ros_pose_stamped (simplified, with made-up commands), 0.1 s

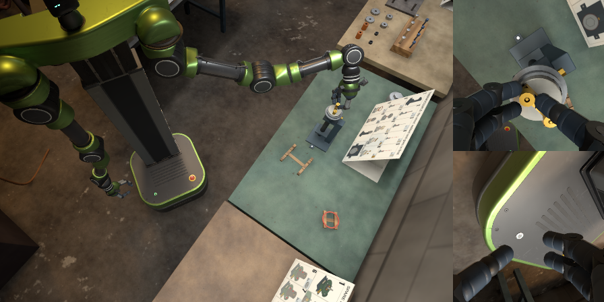R 100 -253 403, -4 54 -84, -72 57 40, 29, tips 0 -24 145, 12 23 147, -12 23 146. L 377 849 1024, 0 0 -100, 99 -15 0, 12, tips 0 15 145, 12 -15 147, -12 -14 146. Base. Camera 788 142 2042, -37 15 -92, 41 91 -2
right_pose: {position: {x: 0.0997, y: -0.2526, z: 0.4034}, orientation: {x: -0.383, y: 0.880, z: 0.264, w: 0.091}}
right_gripper: {position: 0.0294}
right_thumb: {thumb_x: 0.0000, thumb_y: -0.0238, thumb_z: 0.1448}
right_index: {index_x: 0.0115, index_y: 0.0227, index_z: 0.1465}
right_middle: {middle_x: -0.0115, middle_y: 0.0225, middle_z: 0.1463}
left_pose: {position: {x: 0.3773, y: 0.8494, z: 1.0243}, orientation: {x: 0.758, y: 0.652, z: 0.002, w: 0.001}}
left_gripper: {position: 0.0122}
left_thumb: {thumb_x: 0.0000, thumb_y: 0.0149, thumb_z: 0.1451}
left_index: {index_x: 0.0115, index_y: -0.0150, index_z: 0.1466}
left_middle: {middle_x: -0.0115, middle_y: -0.0136, middle_z: 0.1458}
base: {forward: 0.0000, left: 0.0000, turn_left: 0.000}

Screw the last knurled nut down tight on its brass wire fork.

right_pose: {position: {x: 0.0998, y: -0.2525, z: 0.4033}, orientation: {x: -0.383, y: 0.880, z: 0.265, w: 0.091}}
right_gripper: {position: 0.0289}
right_index: {index_x: 0.0115, index_y: 0.0228, index_z: 0.1465}
right_middle: {middle_x: -0.0115, middle_y: 0.0226, middle_z: 0.1462}
left_pose: {position: {x: 0.3793, y: 0.8509, z: 1.0250}, orientation: {x: 0.560, y: 0.828, z: 0.010, w: 0.008}}
left_gripper: {position: 0.0134}
left_thumb: {thumb_x: 0.0000, thumb_y: 0.0155, thumb_z: 0.1451}
left_index: {index_x: 0.0115, index_y: -0.0156, index_z: 0.1466}
left_middle: {middle_x: -0.0115, middle_y: -0.0145, middle_z: 0.1458}
